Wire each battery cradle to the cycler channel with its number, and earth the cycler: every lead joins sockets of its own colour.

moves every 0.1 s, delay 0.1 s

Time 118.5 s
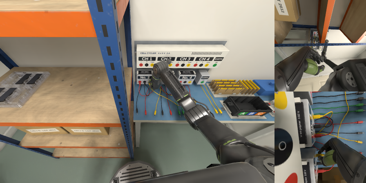C548 R522631390450561561555577467000t508541622i516559626m506545562r490543556l478541551e564601305 L444640236575434504492485401010t515466625i521441626m504441626r487440622l472438609e433609175 E491549

R500500500t500499500i500501500
R499501499t500497500i500503500
R499500498t501496500i500503499
R501498496
R506493491i500502500
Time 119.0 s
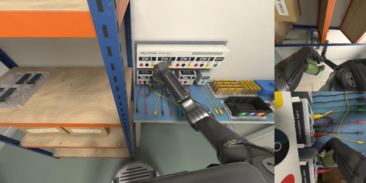C549 R522631389450561562554578468001t508538623i516562626m506545562r490543556l478541551e565602303 L444640235575434504492485401010t515466625i521441626m504441626r487440622l472438609e433609174 E491549

R512489486500499500500
R517488480500489499500t502498500i500499500m500500502r500499502l500499502e527502490
R521489476501477497500t504497501m500499505r500500504e537499487
R520492478503466493500t505496502m500497506r500499503l501498505e539495487
R517494483506460491500t504497501m500499507r500499506l501499503e537491489
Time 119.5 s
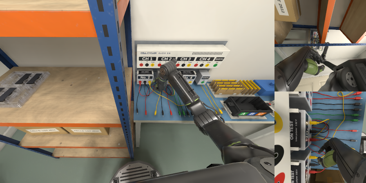C549 R529626380442561554560577478004t510535623i516563625m506544564r490542558l478541553e576603298 L444640235575434504492485401010t515466625i521441626m504441626r487440622l472438609e433609175 E491549

R514497485508457490500t503498501i499500500m500500504e535490488
R513497484511457489500m500500503r500499505l500500502e535489485
R513498483514458489500m500500502
R513499483517458491500m500500502l500500502
R513500483519458493500m500500502r500500501
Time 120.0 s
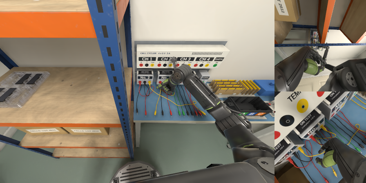C549 R536625370428568514567561542007t514531624i515563625m507543571r490540565l478539557e595598291 L444640235575434504492485401010t515466625i521441626m504441626r487440622l472438609e433609175 E491549

R512501482520459495500m500501502l501500502
R512502482520459498500
R512503482520459501500
R512504483518461503500e521485481
R511505485516463504500
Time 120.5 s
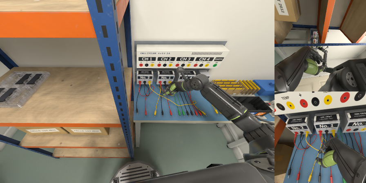C549 R543626359433573487515531594007t514531624i515563625m507544574r490540566l479539559e611592277 L444640236575434504492485401010t515466625i521441626m504441626r487440622l472438609e433609175 E491549

R510506487514463505500
R508507487513462507500
R507508487510461506500
R506509488504458503500
R505510488500454500500
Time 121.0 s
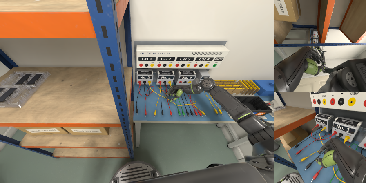C549 R549630351444574463450505586007t514531624i515563625m507544574r490540566l479539559e610593277 L444640236575434504492485401010t515466625i521441626m504441626r487440622l472438609e433609175 E491549

R503510489500453498500
R502511490501454497500e463488548
R501512492502456496500
R502513494502464497500
R501515495501479498500
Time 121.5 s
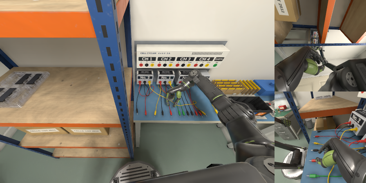C549 R553636344490576435403506522007t514531624i515563625m507544574r490540566l479539559e592590300 L444640235575434504492485401010t515466625i521441626m504441626r487440622l472438609e433609175 E491549

R501514496501491499500
R501508497
hold
hold
hold
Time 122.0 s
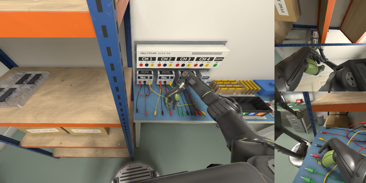C549 R554642342504577436400507502007t514531624i515563625m507544574r490540566l479539559e585590304 L444640235575434504492485401010t515466625i521441626m504441626r487440622l472438609e433609175 E491549

R499502495
R498506491500499500500
R499509492
R499510497
R499510499
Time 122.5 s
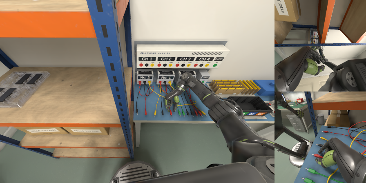C549 R553644340504577436400507501007t514531624i515563625m507544574r490540566l479539559e586592302 L444640235575434504492485401010t515466625i521441626m504441626r487440622l472438609e433609175 E491549

R499508500
R500504500
hold
hold
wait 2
R501501500t501505500i500496500
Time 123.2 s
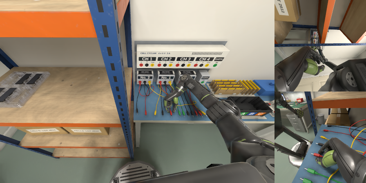C549 R553647340504577436400506501007t514531624i516562625m507544574r490540566l479539559e585593303 L444640236575434504492485401010t515466625i521441626m504441626r487440622l472438609e433609175 E491549

hold
Rt500505500i500496500
Rt500505500i500495500
Rt500504499i500496499
Rt501511496i502489496m500500498r500500498l500500498
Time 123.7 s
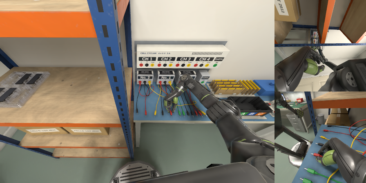C549 R553647340504577436400506501001t515536625i516559626m507544574r490540566l479539559e585593303 L444640235575434504492485401010t515466625i521441626m504441626r487440622l472438609e433609175 E491549

Rt502518492i503482492m500500497r500500497
Rt502519492i503481492m500500497l501500497
Rt502519493i503481492m500500497r500500497
Rm500500497r500500497l501501498
Rm500500497l500500498
Rm500500497r500500497l500500498
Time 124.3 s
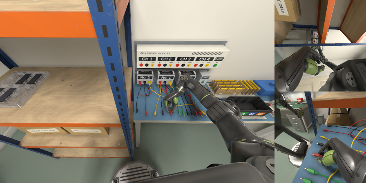C549 R553647340504577436400506501000t515537624i516557625m507544569r490540562l479540555e585593303 L444640235575434504492485401010t515466625i521441626m504441626r487440622l472438609e433609175 E491549

hold
R500499500m500500497r500501497l500501498
R499491500
R497482501500503500500t502516494i503484494m500500497r500501498l500501498
R495477503500516501500t501510497i502490497m500500497r500501498l500501498
R494475504500530501500t501508498i501492498m500501498
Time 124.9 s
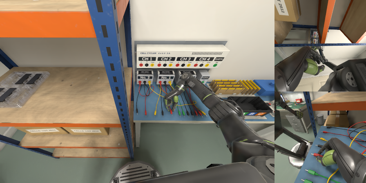C549 R552643340502577436400507505000t515537624i516558625m507544564r490541558l478541552e587592302 L444640235575434504492485401010t515466625i521441626m504441626r487440622l472438609e433609174 E491549

R492474504501538503500t501509497i501490496r500501499l500501499
R489473504502541504500t502511496i502488495r500501499e543501455
R485473505504542505500t502513495i503486494e541497453
R483473506504541505500t502516494i503485494e536493456
R481474507500538501500t502517494i503483494r499501500
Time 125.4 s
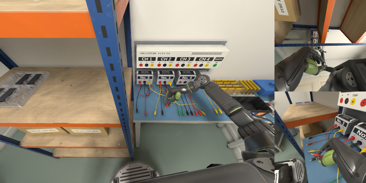C549 R545629344456577454428500569000t515537624i517558625m507545563r490542556l478542551e607593282 L444640235575434504492485401010t515466625i521441626m504441626r487440622l472438609e432609175 E491549

R481476509494536497500t502519493i502481493
R480478510490534496500i502481492
R480479510487532496500t503518493e501492507
R480480511484532497500e489506514
R479480513481534499500e481512521
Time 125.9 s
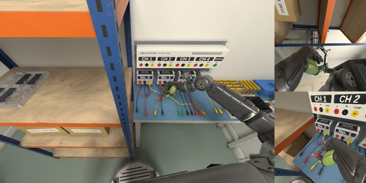C549 R535617349439576476482516597000t514537624i516557625m507545563r489543556l478542551e615586276 L444640236575434504492485401010t515466625i521441626m504441626r487440622l472438609e433609175 E491549

R479479514479536501500
R479480515478536503500
R479481515478535506500
R480484514478534509500
R481485514479534512500
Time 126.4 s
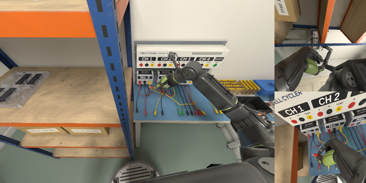C549 R523606357424565492537553577000t514537624i516557625m507545563r489543556l478542551e603591289 L444640235575434504492485401010t515466625i521441626m504441626r487440622l472438609e433609175 E491549

R482486513481534515500
R483487513482534518500t504517494i503483493
R483489513485533520500t503511497i502488496
R484491514488533521500t503508498i501492497
R484492514491534522500
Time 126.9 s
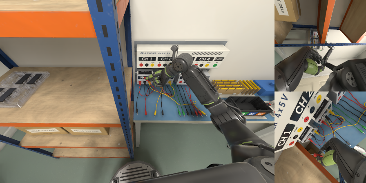C549 R514599365412540525546585526000t515537624i516558625m507545563r489543556l478542551e589596297 L444640235575434504492485401010t515466625i521441626m504441626r487440622l472438609e433609175 E491549

R484493515493533522500
R485493519496529519500e460526495
R487495522499522514500e451525495
R491498522500512507500t502510497i502489497e459514499
R496499519t502512496i502487496e475503503
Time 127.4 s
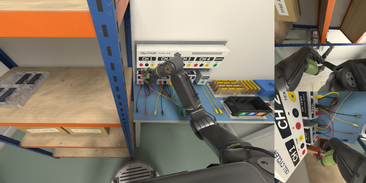C549 R507595376425516564521598500000t516537624i516558625m507545563r489543556l478542551e570608296 L444640235575434504492485401010t515466625i521441626m504441626r487440622l472438609e433609175 E491549

R500500511t501508497i501491497e489500503
R501500503500500500500
hold
hold
hold
hold
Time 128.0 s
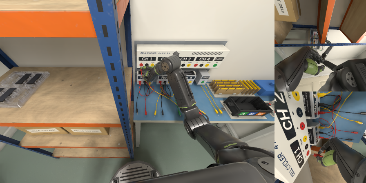C549 R506595380426516565521598500000t515536624i516558625m507545563r489543556l478542551e564609297 L444640235575434504492485401010t515466625i521441626m504441626r487440622l472438609e433609175 E491549

R501500500
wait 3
R501499504
R501500509e492499502
R501499509e488500502
R500500506e490501501
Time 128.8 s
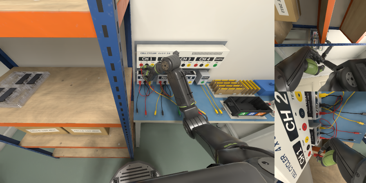C549 R507596383426516565521598500000t515536624i516558625m507545563r489543556l478542551e562609297 L444640235575434504492485401010t515466625i521441626m504441626r487440622l472438609e433609175 E491549

R500500505
R500499505
R501499504
Rt503509498i502490497
Rt503511497i502488496
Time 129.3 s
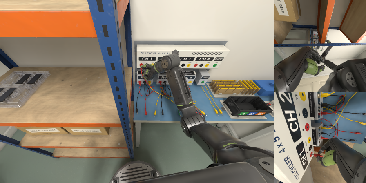C548 R507596385426516565521598500000t514537624i516558625m507545563r489543556l478542551e560608298 L444640236575434504492485401010t515466625i521441626m504441626r487440622l472438609e433609175 E491549

Rt503513496i502486495
R500499502499501500500t504517494i503482493
R500498503496502501500t505524489i505475488
R500496505492502501500t505526488i505473487
R500496508490502500500
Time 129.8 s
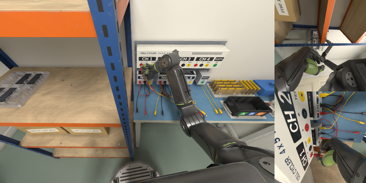C548 R507595385427518565520598495000t514538624i516558625m507545563r489543556l478542551e559608299 L444640236575434504492485401010t515466625i521441626m504441626r487440622l472438609e433609175 E491549

R499496510489503500500t506525489
R498497511489503500500
R498497511489503500500
R498497512490503501500
R498497513492503501500
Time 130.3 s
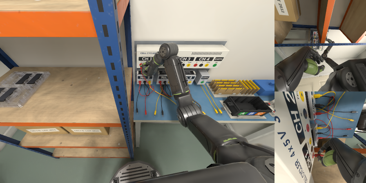C548 R506594388429532563520595475000t511540623i517558625m507545563r489543556l478542551e555600307 L444640236575434504492485401010t515466625i521441626m504441626r487440622l472438609e433609176 E491549

R499498512t512523490
R500498510499501500500t509523490
R501497509
R502497510
R500497509
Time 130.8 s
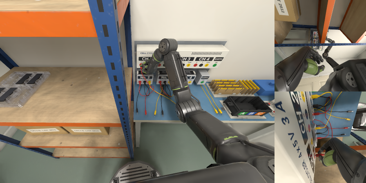C548 R507594389430536561520593468000t506543621i517559626m507545563r489543556l478542551e553596310 L444640236575434504492485401010t515466625i521441626m504441626r487440622l472438609e433609176 E491549

hold
R497497507t514520492
R496497508
hold
Rt512519492
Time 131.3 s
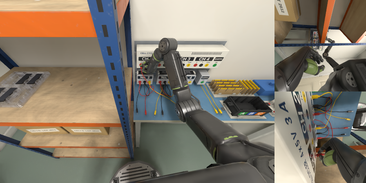C548 R506594390430537562520592468000t505544621i517560626m507545563r489543556l478542551e553595311 L444640236575434504492485401010t515466625i521441626m504441626r487440622l472438609e433609176 E491549

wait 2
R499499504t507510497i502484495
R500500500t501500500i500499500
R500500500t500498500i500502500
R500500500t500498500i499502500
R501500498
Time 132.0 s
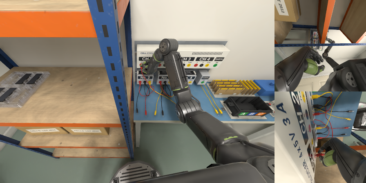C549 R507594388430536562520593469000t504542621i517562626m507545563r489543556l478542551e553596309 L444640235575434504492485401010t515466625i521441626m504441626r487440622l472438609e433609175 E491549

R502499496
R507496490
R512493485500498499500e518502497
R513492482501486494500e527493503
R511493483501472490500t504496501i500498499m500498503r500498503l500498503e525484508
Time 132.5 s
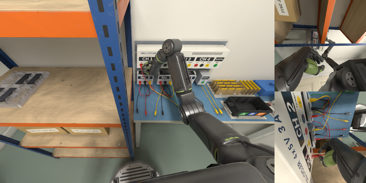C549 R510592384429536560522593470000t505541621i516563627m507545563r489543556l478542551e557598308 L444640235575434504492485401010t515466625i521441626m504441626r487440622l472438609e433609175 E491549

R505496486502462489500t507494502m500499504r501497504l500499503e521478511
R500499488503456491500t507494502m499499507r500498507l501498506e525471513
R496501490503454491500t505496502i499499500r500499505l501500504e527463514
R493501491505456489500t503497502r500500504e519457516
R490500492509459483500t502498501m500500502l500500502e510454515
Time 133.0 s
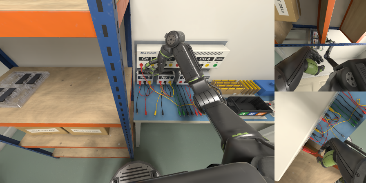C549 R510592374413550502550586504003t513535624i516561626m506543570r490540563l478540557e570585313 L444640235575434504492485401010t515466625i521441626m504441626r487440622l472438609e433609174 E491549

R489500493513463478500m500500502r500500502e500458514
R488500494518467473500t501500500m500500502r500500502e492468511
R487501494522471471500m500500502l500500501e492473508
R487500493525474470500m500500502e492478506
R489502493527476471500m500500502e493486504
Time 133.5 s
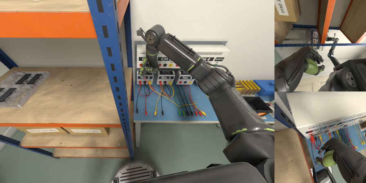C549 R506594370448583478562554556004t514533624i515560626m506543572r490540566l478540558e570565320 L444640235575434504492485401010t515466625i521441626m504441626r487440622l472438609e433609175 E491549

R488504494527474473500l501499501e493491503
R487507497524472475500e494494502
R489509501519472480500e498495501
R492511505514476485500t500504500i500496500
R497515509507486492500t501505499i501494498m500500499
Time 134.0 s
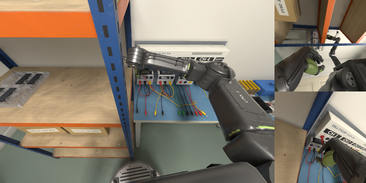C549 R501598370500599511531490595003t515534624i515560626m506543574r490540566l479539560e568560321 L444640235575434504492485401010t515466625i521441626m504441626r487440622l472438609e433609175 E491549

R500518510502495497500t500503500i500497500m500501500
R501516511t501505498i501493498m500500499r500500499l500500499
R500511511t500499500i500502500m500500501r500500501l501500500
R501506512t501506498i501494498m500501500r500500499l500500499
R501504513t500498501i500503501m500501502r500500501l500500501
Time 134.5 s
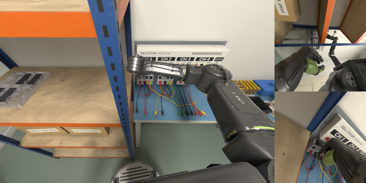C548 R500605376504599516522484596000t515539623i517553624m506543573r490540566l479539559e567562321 L444640236575434504492485401010t515466625i521441626m504441626r487440622l472438609e433609175 E491549

R501503515m499501502
R501503516i499503501
R501504517m499504505
R501505517m498505507r500500499
R503503517m498507510
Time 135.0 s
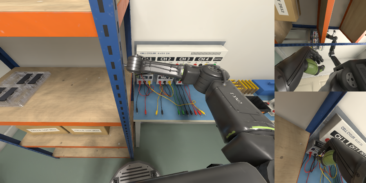C548 R500605380504598518523482596000t515538624i516556625m508538566r490540567l479539560e565563324 L444640237575434504492485401010t515466625i521441626m504441626r487440622l472438609e433609177 E491549

R505501517m498508511
R505499516496499500500m498509512
R504496516m498510513
R501496516m498511513
R498498515m498512513
